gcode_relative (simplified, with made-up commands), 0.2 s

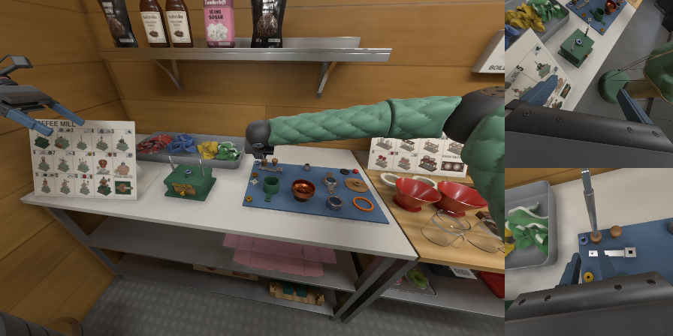R 779 131 103, 64 8 -76, 12 -99 0, 32. L 471 635 312, 19 -67 -72, -89 -42 15, 110. Camera 145 25 486, 80 18 -58, 22 -98 0

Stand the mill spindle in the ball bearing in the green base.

T1 G91 G1 X12.2 Y-12.5 Z-7.0 A0.2 B-0.9 C0.4 S31.7
T2 G91 G1 X0.1 Y-0.1 Z0.0
